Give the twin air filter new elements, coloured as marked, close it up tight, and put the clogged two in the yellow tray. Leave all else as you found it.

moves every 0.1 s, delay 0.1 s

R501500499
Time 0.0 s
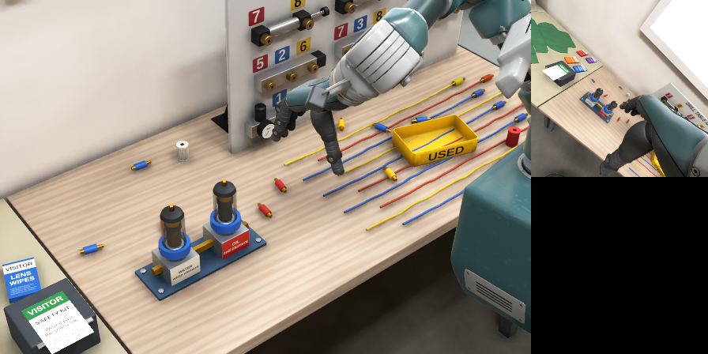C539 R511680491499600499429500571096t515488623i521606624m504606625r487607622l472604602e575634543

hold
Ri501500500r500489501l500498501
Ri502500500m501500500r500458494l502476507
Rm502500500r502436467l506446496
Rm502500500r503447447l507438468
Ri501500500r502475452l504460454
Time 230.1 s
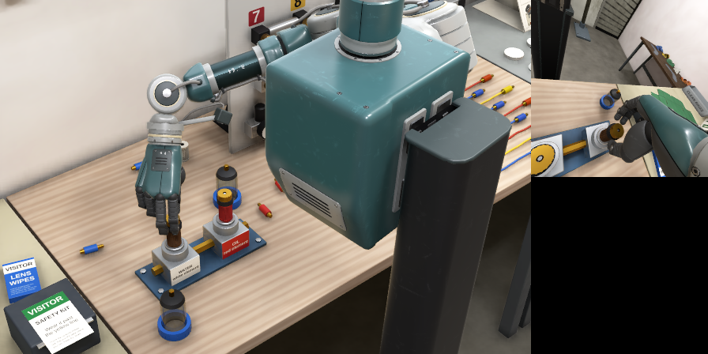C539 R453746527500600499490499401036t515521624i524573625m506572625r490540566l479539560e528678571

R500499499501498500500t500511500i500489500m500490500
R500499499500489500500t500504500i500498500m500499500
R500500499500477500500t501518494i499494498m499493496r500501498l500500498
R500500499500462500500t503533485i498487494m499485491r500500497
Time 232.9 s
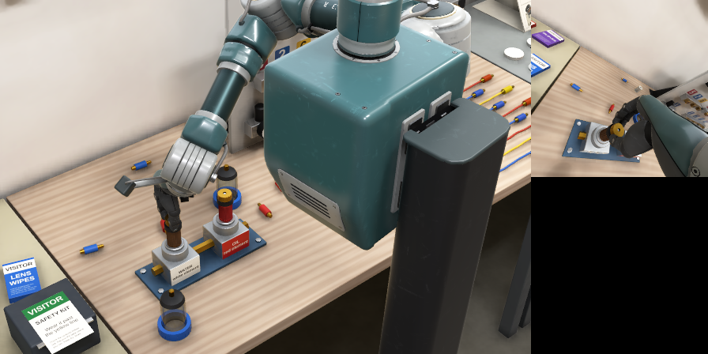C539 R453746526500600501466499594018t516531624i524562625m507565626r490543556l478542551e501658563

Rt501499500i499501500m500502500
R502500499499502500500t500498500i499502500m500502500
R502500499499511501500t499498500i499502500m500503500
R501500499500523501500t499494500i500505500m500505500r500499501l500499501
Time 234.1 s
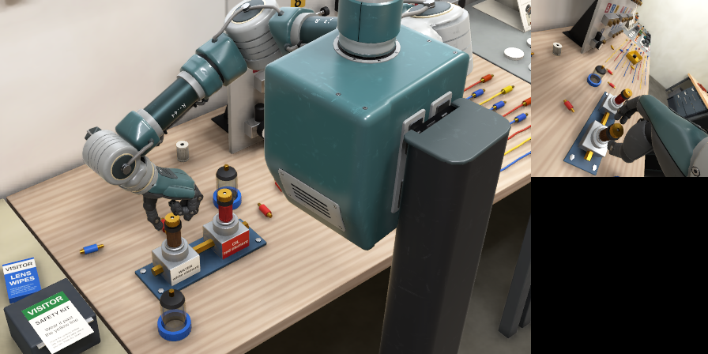C539 R453746526500600500587500550039t515520624i524574625m507574626r490539564l478540558e493667553

R500499500501556501500r500501502
R501500499500556500500
R501500500500556500500
R501500500500556500500
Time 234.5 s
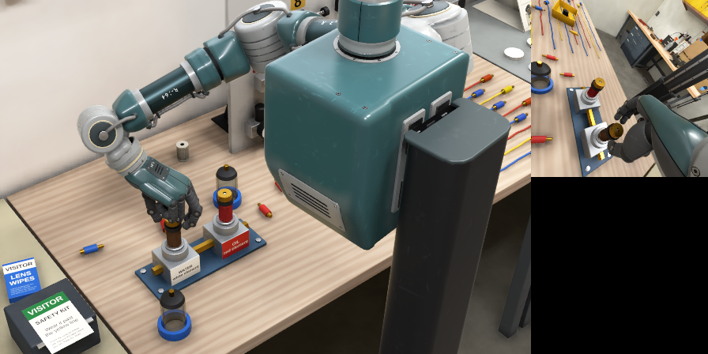C539 R453746526500600500596500473039t515520624i524573625m507574626r490540566l478539560e497670555

R501500499500556501500
R501500499500555501500
R501500499501555500500
R501500498501554500500
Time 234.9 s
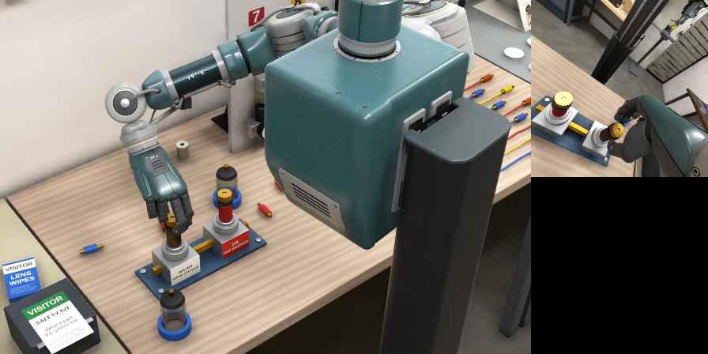C539 R453746527500600500548500412039t515520624i524573625m507574626r490540566l478539560e511675564

R501499498500545501500
R501500498500533501500
R500500498500518501500
hold
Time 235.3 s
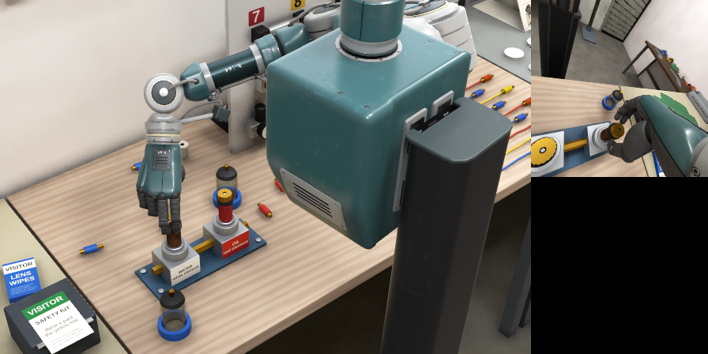C539 R454746527501600500492500400039t515520624i524573625m507574626r490540566l478539560e526677571

R500500498500501500500
hold
hold
Rt500502500i500498500m499496499
Rt500508500i500492500m499491499
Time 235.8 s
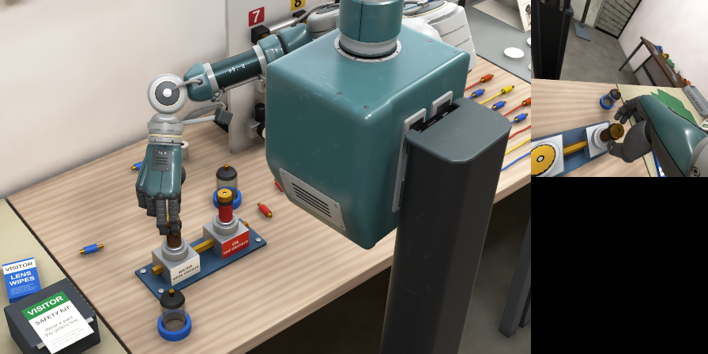C539 R453746527500600499490500401039t515520624i524573625m507574626r490540566l478539560e528677571

Rt500511500i500489500m500487500
R499500499500498500500t499511500i500489500
R499499499500489500500t499503500i500495500m500495500
R500500499501477500500t499500500i499500500m500498499
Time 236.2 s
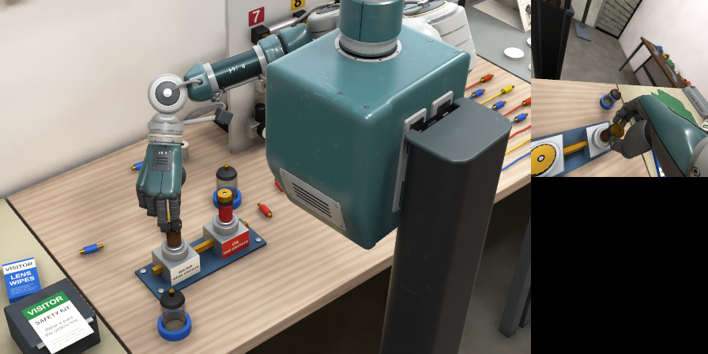C539 R453746527500600499491499400021t516528625i524564625m507564626r490540566l478539560e528677571

R500500499501462500500t501515495i499494498m499490496r500500499l501500499
R499500499500451500500t503530488i498486495m499484493r500500497l501500497
R499500499500445500500t504537483i498482493m499480490
R499500499500443500500t503535484r500500497
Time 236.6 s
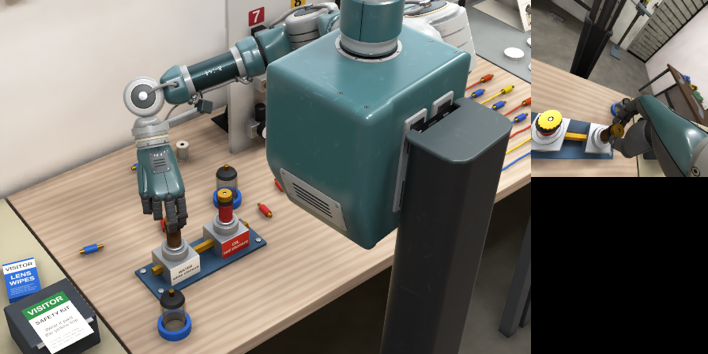C539 R453746527500600500538500407018t517530624i524562625m506564626r490540565l479539559e516676566

R500499498500443500500t501535484m499478489r500500497l501500498
R500499498501443500500t501533485i496485494m499479490l501500498
R500499498501444500500t501531487i496486495m500480491r500500497l500500498
R500499498501444500500t500528488i497487495m503483492r500500497l500500498
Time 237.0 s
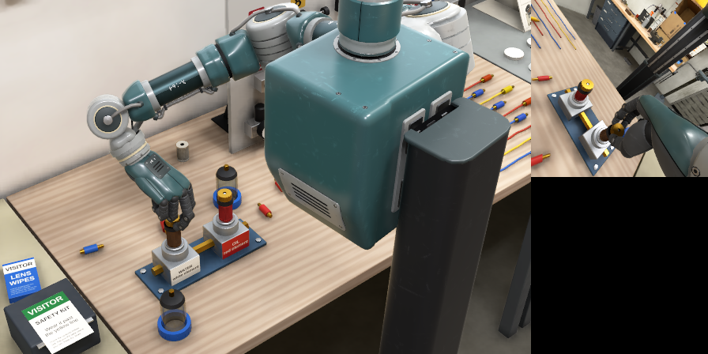C539 R453746527500600499593500463015t517531624i524561625m503562626r490540561l479539556e500672557

R501499498501443500500t499527489i498488495m501484492l500500498
R501499498500443500500t499525491i498489496m500485493r500501497l500501498
R501500498500443500500t498523492i498491497m499486494l500501498
R502500497500443500500t498522492
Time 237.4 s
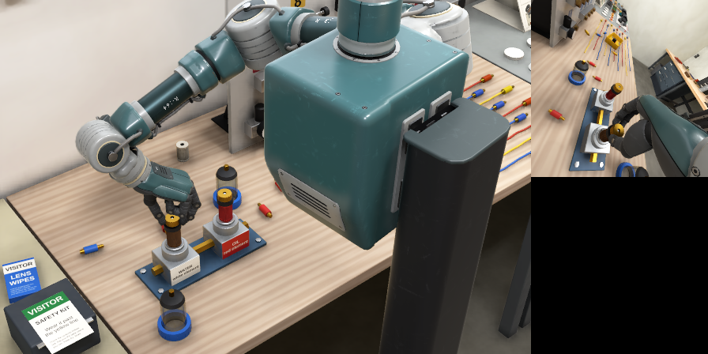C539 R453746527500600500592500540017t517530624i524561625m507563626r491540558l479540553e493666553

R502499497500443500500i499492498r499501499l500501499
R503499498500444500500t498521493l500501499
R503500498499444500500t498522492i499491497r499502499e508482514
R503500498499445500500t498523492m500486493e521498522
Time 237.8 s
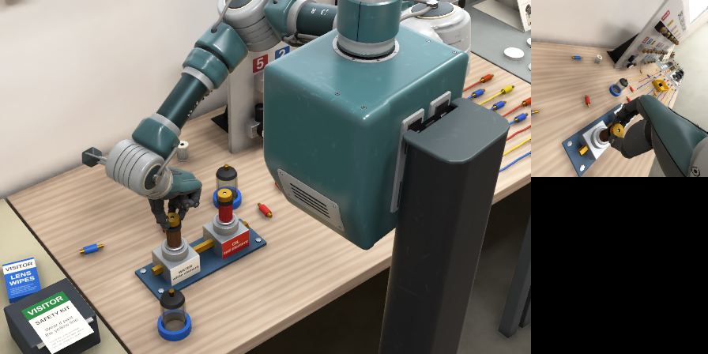C539 R453746527500600501535499594017t517530624i524561625m506563626r490541557l478541551e491658554

R503500497499454500500t498522492e525503524
R503500498499466501500e523506519
R503500498499481501500
hold
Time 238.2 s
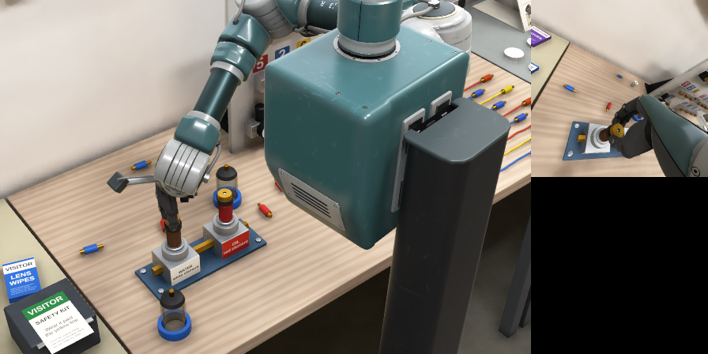C539 R453746526500600501472499596017t516530624i525561625m507564626r490542556l478541551e499657562

Rt499523492i497491497m498485493
Rm498484493
Rt499518495i498493498m499488495
Rt500506498i500497499m501496498
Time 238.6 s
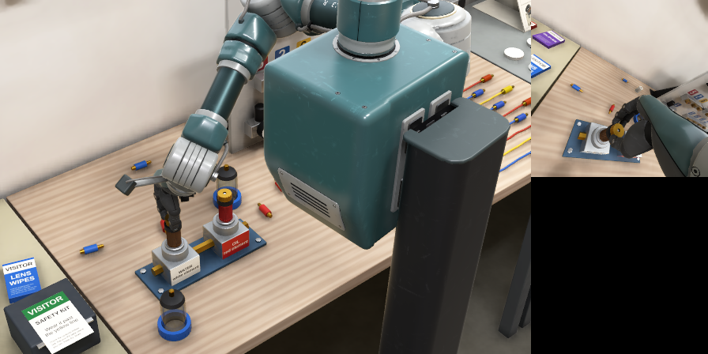C539 R453745526500600501465499594017t516530624i524561625m506564626r490542556l478541551e500657563

Rt500499500i501500500m501501500
Rt500498500i501501500m501502500
R502500498499503500500t499498500i500501500m500502500
R502500498500512500500t499498500i500502500m500503500
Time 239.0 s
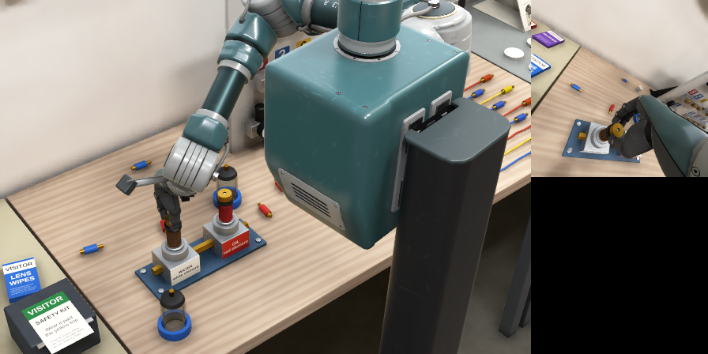C539 R453745526500600500465499594021t517528624i525563626m507565626r490542556l478541551e500657563

R502500499500523500500t499495500i499506500m500506500r500499501l500499501
R501500499500538500500t499492500i500511499m500508499r501497503l501498503
R499500499500549500500t499494500i498510499m499506499r500498506l501498505
R499501498500555500500i499505500m499503499l500499503e492524483
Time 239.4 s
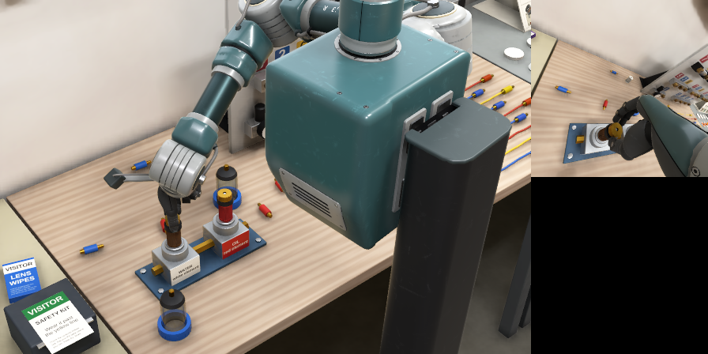C539 R454745527500600500496500600031t516524624i525569625m507571626r490541557l478540552e499662560

R500501498500556500500r500500503l500500502e487507484
R500500499501556500500r500500502l500500502e486496487
R499498500501556500500i500499500r500500502e490497491
R500499499500556500500r500500502
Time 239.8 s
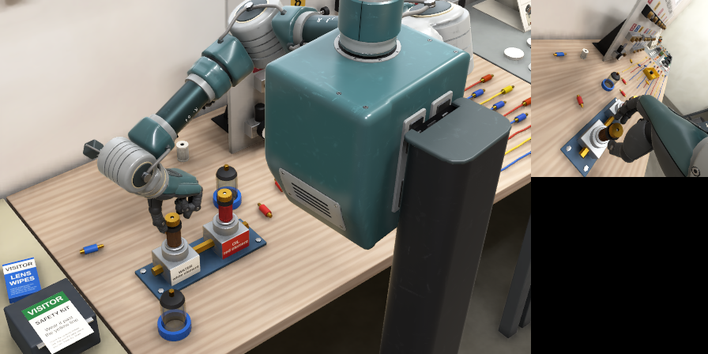C539 R453746526500600500568500574038t515520624i524574625m506574625r490540562l478539556e494667554

R501500500500556500500r500500502l501500502e504504502
R501500500500556500500r500500502
R500499500500556500500r500500502
R501500499500556500500l500500501
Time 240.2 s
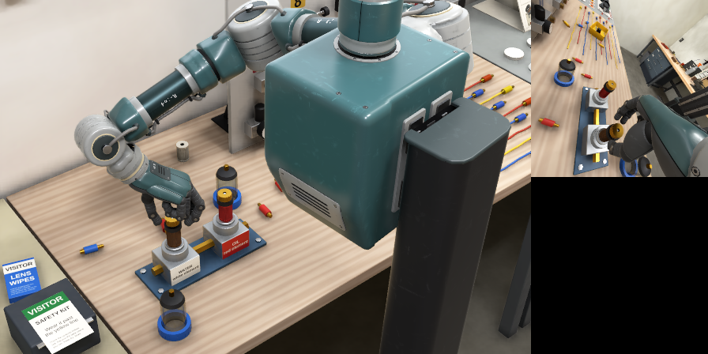C539 R453745527500600500600500503038t515520624i524574625m506574625r490540565l479539558e495668554

R501500500501556500500l500500501
R501500499501556501500
R501500499500556501500
R501500499500556501500e546513523
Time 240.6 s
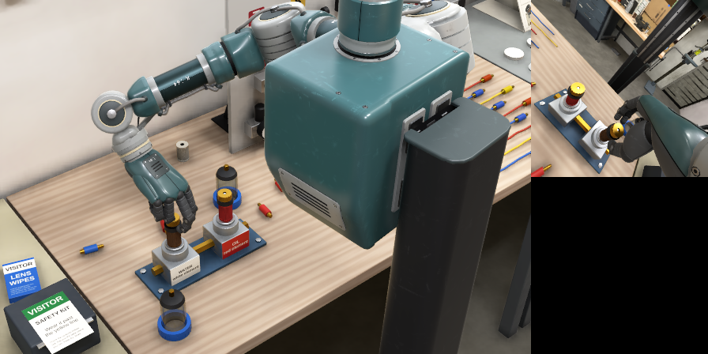C539 R453746527500600500572500430038t515520624i524574625m506574625r490540566l479539559e506673561

R501500499500554500500
R501499498500545500500
R500499497500533501500
R500500497500518501500
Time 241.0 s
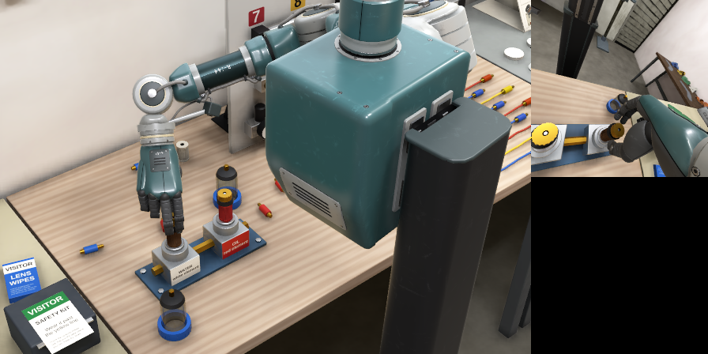C539 R453746527501600500506500400038t515520624i524574625m506574625r490540566l479539559e524677570

hold
hold
hold
Rt500505500i500495500m500495500
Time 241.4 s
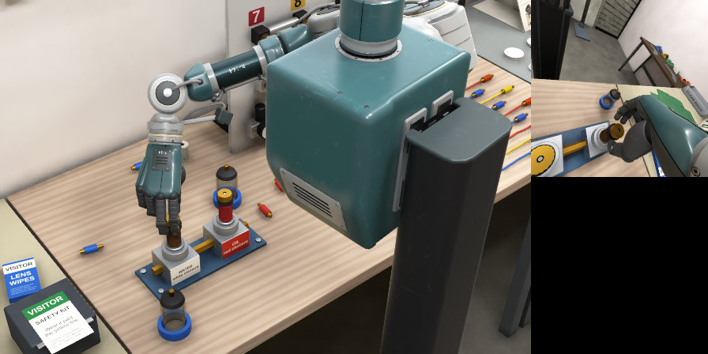C539 R453746527500600499490499401038t515520624i524574625m506574625r490540566l479539559e528678571

Rt500511500i500489500m500489500
Rt500511500i500488500m500488500
R500500499501498500500t500502500i500498500m500498500
R500500499501489500500t501510497i499496498m500496498r500500499l500500499
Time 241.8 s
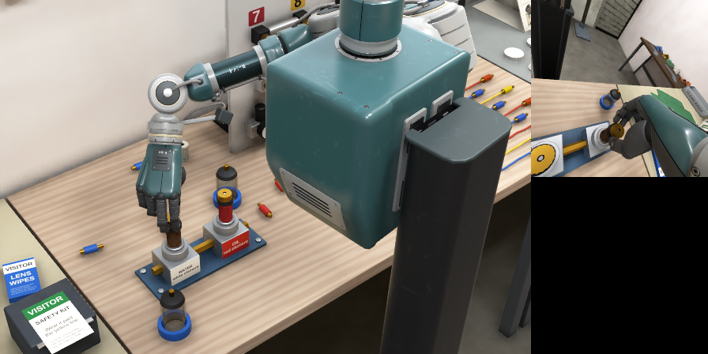C539 R453746527500600499490499401022t515528624i524565625m506565625r490540566l479539559e528678571

R500500499500477500500t502526490i498489496m499489494r500500497l500500497
R499500498500462500500t505539481i497481493m499481491l501500497
R499499498500451500500t504536483r500500497
R499499498500445500500t503535483m500481491r500500497l501501498
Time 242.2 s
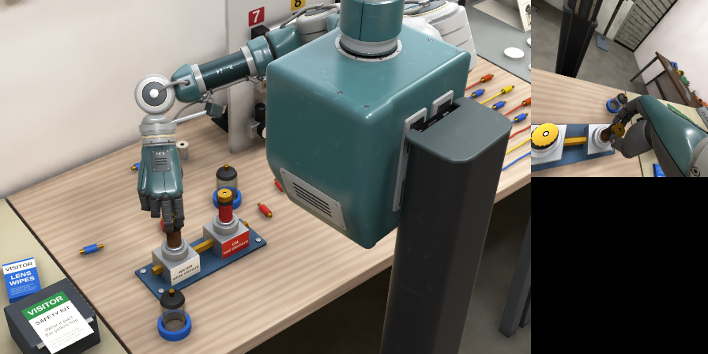C539 R453746527500600500520500402017t516531623i523562624m506565625r490540564l478539557e521677568

R499499498500443500500t502537481i498483493m500480490l501501498
R499499497501443500500r500500497l500500498
R500499497501443500500t502535482r500500497l500500498
R500499497501443500500t501534483i497485494l500500498
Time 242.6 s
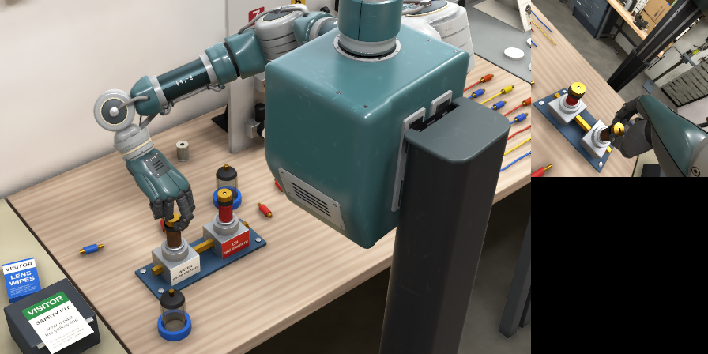C539 R453746527500600499583500445016t517532623i524561624m507566625r490540561l479540555e504673559

R501499497501443500500t501533484i497486495m498481491r500501497l500501498
R501499497501443500500t501532485i497487495m498482491l500501498
R502499498500443500500t501531486m498482492
R502499498500443500500t501530486i497488495r500501499l500501499
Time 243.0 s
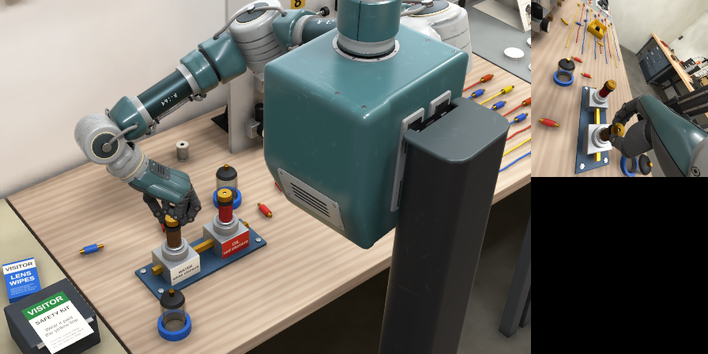C539 R453746527500600500598500521017t517532623i524561624m507566625r490541557l479541552e494668553

R503499498500443500500t500529488i497489496m498484493l500501499
R503498498501443500500r499502499
R503497498500443500500
R504497498500443500500e507481513
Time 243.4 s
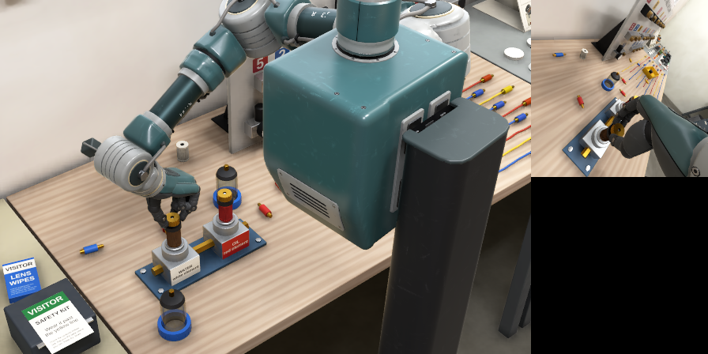C539 R452746526500600500553500585017t517531624i523562624m505565625r490542556l478542551e492660554

R504496498500445500500t500529487i498487495e520495522
R504496499500454500500e524501523
R504495499499466500500e523503520
R503495499500481500500e515501513
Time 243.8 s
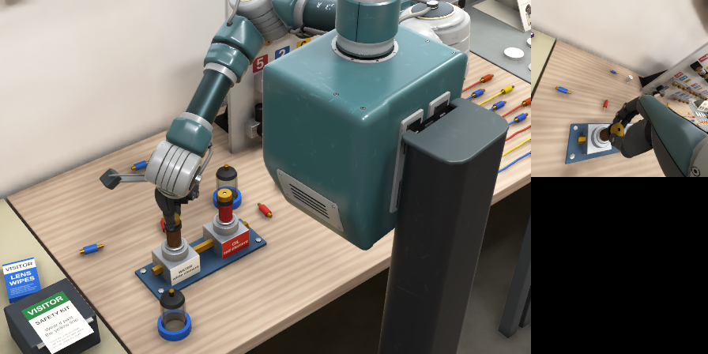C539 R453745526500600500482500598017t517532624i523563625m504565625r490543556l478542551e497657560

Rt498528487m501484492
Ri498485494
R502500500499500500500
hold
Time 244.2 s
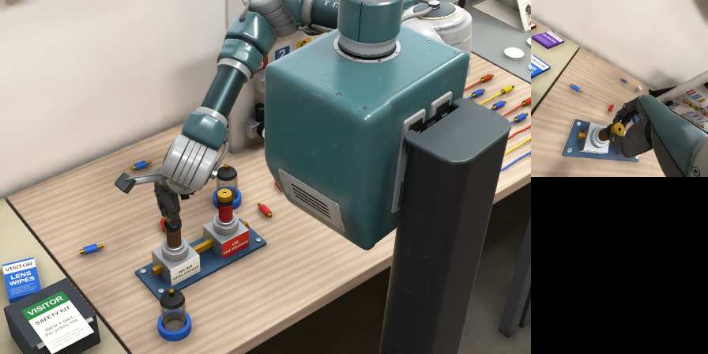C539 R453744526500600501466499594016t517532623i523563625m505564625r490543556l478542551e500657563

R503500499t498530486
R503499499t498528488i498487496m500486494
R502494499t496522491i499491497m500489495
R504488497t496518494i499493498m500490496
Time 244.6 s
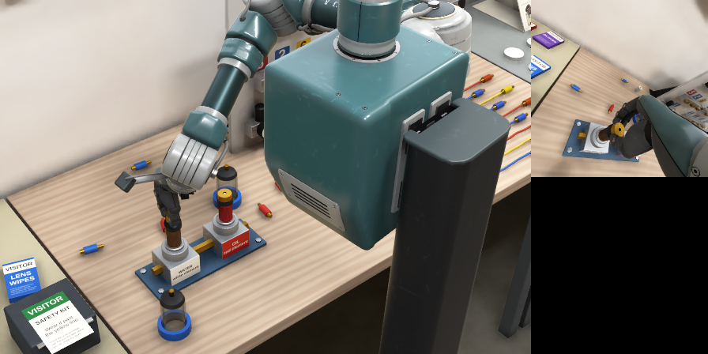C539 R453744526500600500466500594016t516532623i524562624m506565625r490543556l478542551e501657563

R515486489500502500500t498514495i499494498m500491496
R527492479500503500500t501506499i499499500m500493498r500501499
R537510472500505500500t503505499m500494498
R540528470500506500500t504507499m499492497
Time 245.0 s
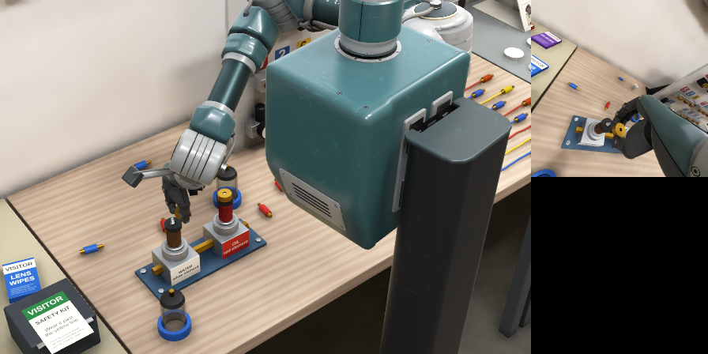C539 R459740523500600500468500595017t510532623i524562624m507567625r490543556l478542551e501656564

R535541473500506500500t503511497i499496499m499490497
R527545479500506500500t502508498i500497499m500492497
R518545487500505500500m500493498
R511541492500504500500t501509498
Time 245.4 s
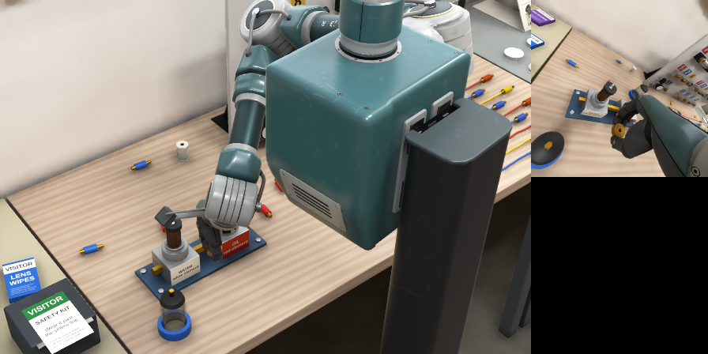C539 R473754512500600500476500597018t513530624i524562625m506565625r490543555l478542551e500671558

R505533496500503500500t501511497i499497499
R502526497t501512497i499496499m500492497
R500517498
R500511498t501507498i499498500m500494498
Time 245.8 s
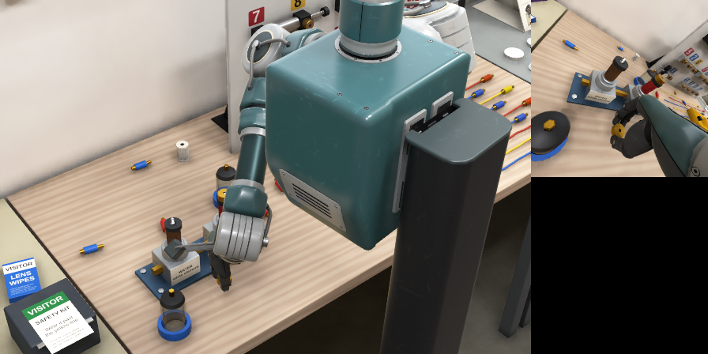C539 R476769510500600500480500598018t514530624i524562625m506565625r490543555l478542551e501681553

R500505499
hold
hold
hold
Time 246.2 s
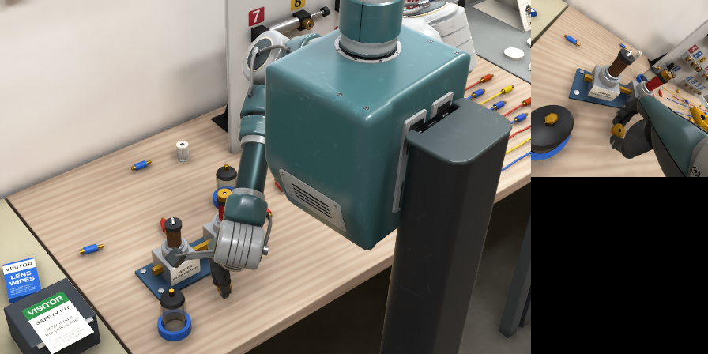C539 R476772510500600500480500598019t514530624i523562625m507565625r490543555l478542551e501682552

hold
hold
R499499499
hold
Rt502508498
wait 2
R500504499
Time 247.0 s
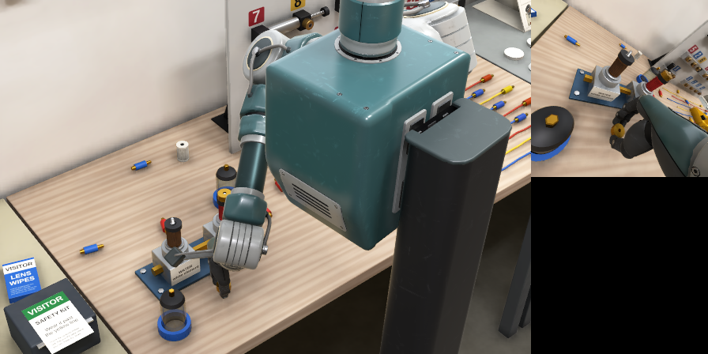C539 R475772510500600500480500598019t515530624i523562625m507564625r490543555l478542551e501682552

R500509499
R501512499
R501511499
R500509499
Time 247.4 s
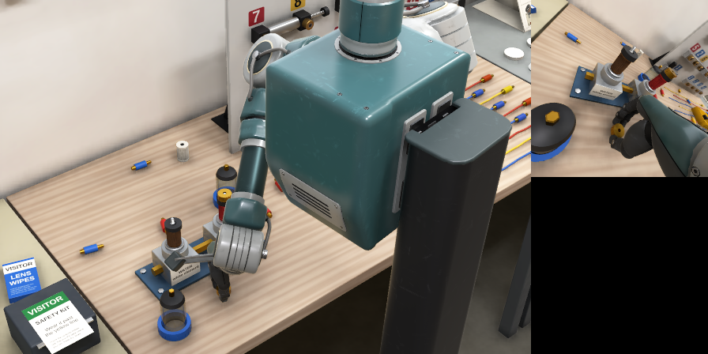C539 R475775510500600500480500598019t516530624i523562625m507564625r490543555l478542551e501684551

R500506499
hold
Rt500509498i500497499
Rt500511498i500496499m499494498
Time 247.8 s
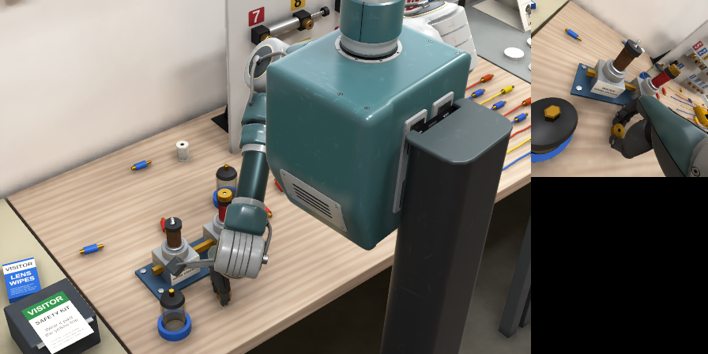C539 R475777510499600500480500598019t516530624i523562625m507564625r490543555l478542551e502685550

R500502498t500512497m499493497
Rt500509498i499497499m500495498
R500501499t500502499i499499499m501498499
R500500499t500499500i500501500m501500500
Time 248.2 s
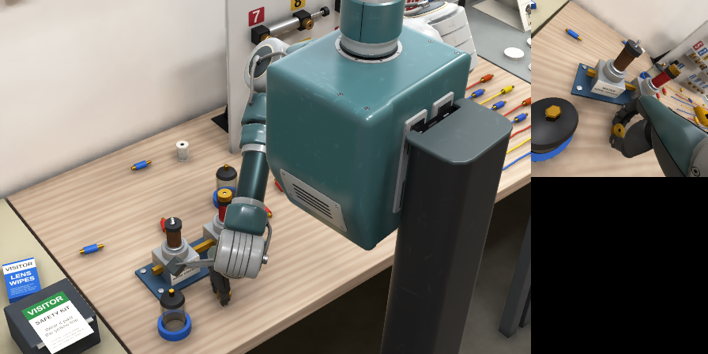C539 R475777510500600500480500598018t515530624i524562625m506565625r490543555l478542551e502685550

Rt500498500i500501500m500501500
Rt500498500i500502500m500502500
Rt500497500i500503500m500503500
R501499499t500493500i500508500m500506500r500499501l500499501
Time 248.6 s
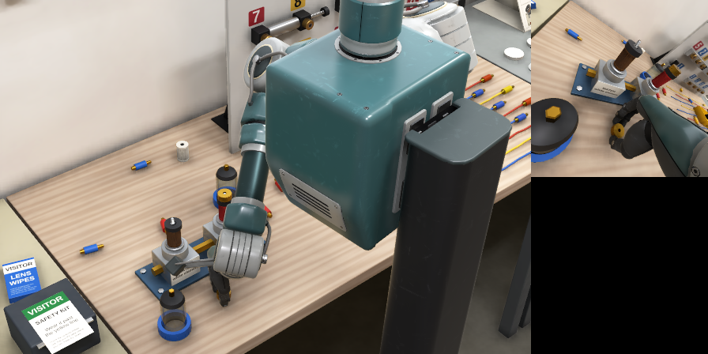C539 R475777510500600500480500598021t515528624i524564625m506566625r490543555l478542551e502685550

R501494499t500486500i500512500m500513500r500499502
R500486499t500482500i500516500m500515500r500499505l501498505
R498471500i500514500m500513500r500497505l501499504
R497457501r500498507l501499506
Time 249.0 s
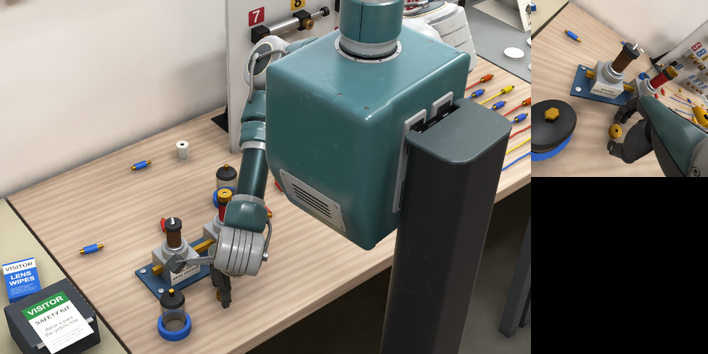C539 R475775510500600500480500598045t515516624i524576625m507578625r490542558l478541552e501684551

R493446504500499500500e498470517
R488441508r500500504l500499504
R480442513500498500500l500500502
R474447517
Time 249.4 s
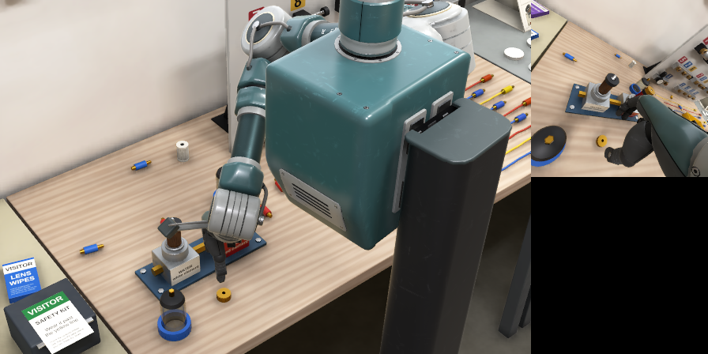C539 R473754512499600500479500598061t515508624i524584625m507585625r490540564l479539558e500672558

R471457520501498499500t500501500r500500501
R469468521
R470482520500498500500
R473494518
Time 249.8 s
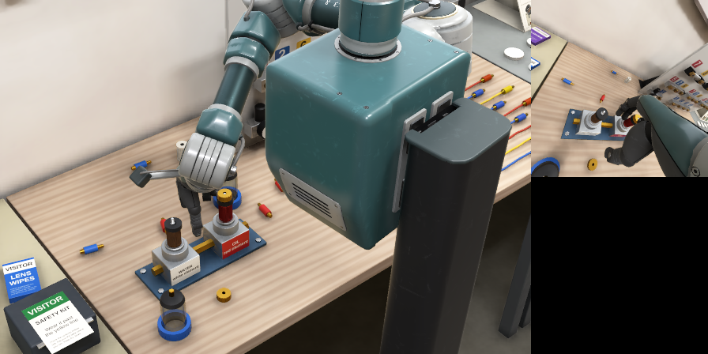C539 R461736520500600500477500597061t515508624i524584625m507585625r490540566l478539559e500656563

R481506512
R490514506
R497514501
R499510499
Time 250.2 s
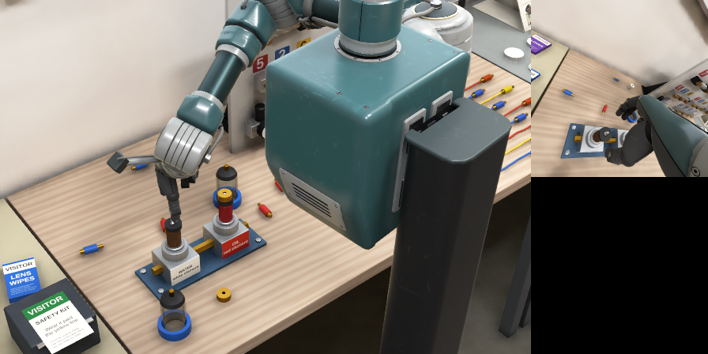C539 R453737527500600500476500597061t515509624i524584625m507585625r490540566l478539559e501654564

hold
hold
R501500498
hold
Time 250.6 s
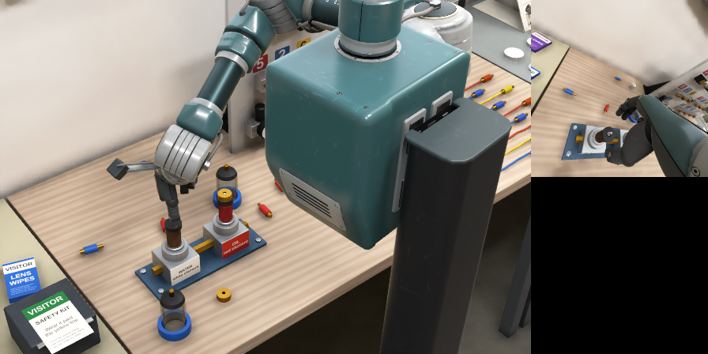C539 R453740527500600500475500597061t515509624i524584625m507585625r490540566l478539559e501656563

hold
hold
R500506498t500506500i500494500m500494500
R501512498t500512500i500488500m500489500
R502518497t500513500i500487500m500488500
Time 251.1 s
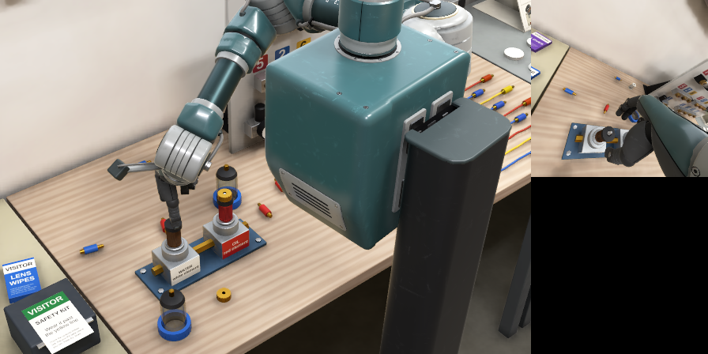C539 R453740527500600500476500597059t515510624i524584625m507584625r490540566l478539559e500656563

R501520498t500511500i500488500m500488500
R500517498t500509500i500490500m500489500
R500512498t500508500i500496500m500495500
R500505498t500502500i500501500m500495500
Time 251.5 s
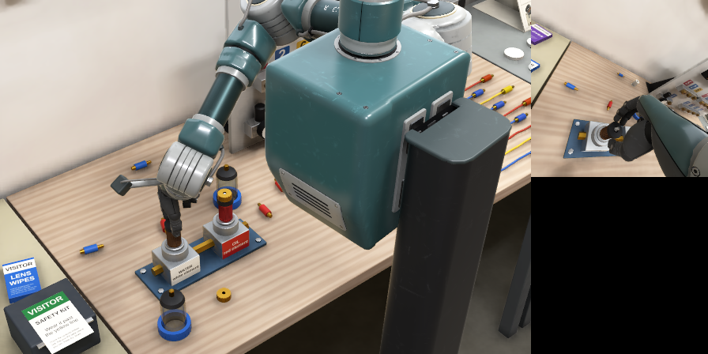C539 R453748526500600500476500597030t515523624i524569625m507569625r490540566l478539559e500661562

R501503498t500499500i500499500m500499500
Rt500503499i499496499m500497499r500500499l501500499
Rt501508498i499494499m499495498r500500497l501500497
Rt501510498
